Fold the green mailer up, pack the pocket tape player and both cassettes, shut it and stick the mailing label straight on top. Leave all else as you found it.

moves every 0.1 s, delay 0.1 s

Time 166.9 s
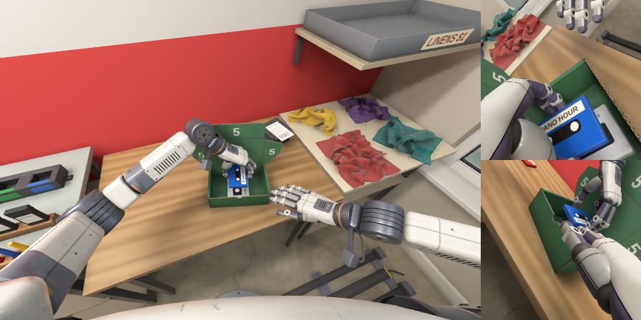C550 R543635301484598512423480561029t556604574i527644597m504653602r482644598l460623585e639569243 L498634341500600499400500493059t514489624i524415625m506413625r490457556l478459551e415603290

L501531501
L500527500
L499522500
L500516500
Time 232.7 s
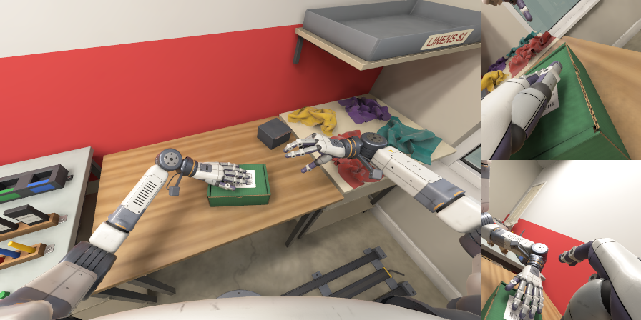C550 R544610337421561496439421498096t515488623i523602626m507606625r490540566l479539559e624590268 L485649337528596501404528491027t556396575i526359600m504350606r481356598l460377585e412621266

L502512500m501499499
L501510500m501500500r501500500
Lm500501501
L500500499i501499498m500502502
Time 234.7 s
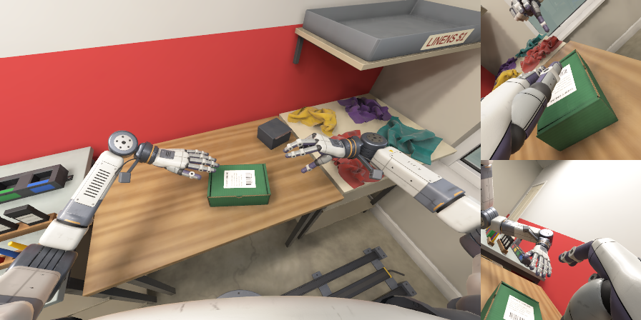C550 R545610337421561496439421498096t515488623i523602626m507606625r490540566l479539559e624590268 L457631336527596501404527491030t556396575i527355596m504347602r483355598l460377585e395612263

Li500501501
hold
hold
Li500501501
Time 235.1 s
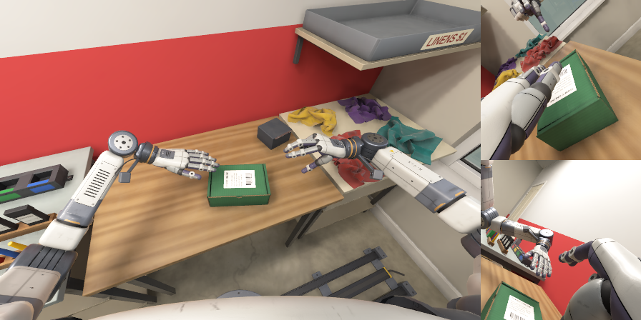C550 R545610337421561496439421498096t515488623i524602626m507606625r490540566l479539559e624590268 L457631336527596501404527491030t556396575i527356596m504347602r483355598l460377585e395612263

hold
hold
hold
hold
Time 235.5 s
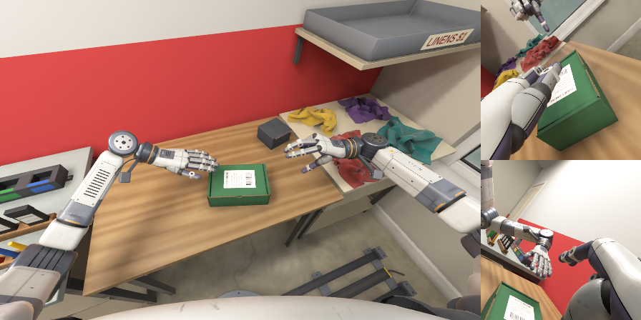C550 R545610337421561496439421498096t515488623i524602626m507606625r490540566l479539559e624590267 L457631336527596501404527491029t556396575i526357597m504347602r483355598l460377585e395612263

hold
hold
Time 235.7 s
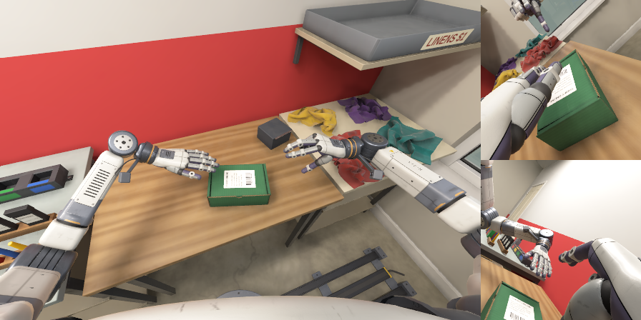C550 R545610337421561496439421498096t515488623i524602626m507606625r490540566l479539559e624590268 L457631336527596501404527491029t556396575i526357597m504347602r483355598l460377585e395612263

hold
hold
hold
hold
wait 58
done
